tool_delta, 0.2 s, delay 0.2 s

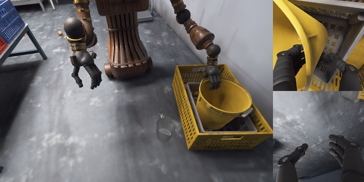R -242 429 441, 6 88 -47, 96 -18 -21, 59, tips 0 -39 145, 23 38 146, 0 38 147, -23 38 147. L 473 694 659, 8 91 -40, -14 41 90, 60, tips 0 39 145, 23 -38 147, 0 -38 147, -23 -38 147. Camera 915, -3 74 67, 100 5 0

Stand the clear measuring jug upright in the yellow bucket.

R500500500500500500501t500500500i500500500m500500500r500500500 L501481460500500499550t500528500i500472500m500471500r500470500
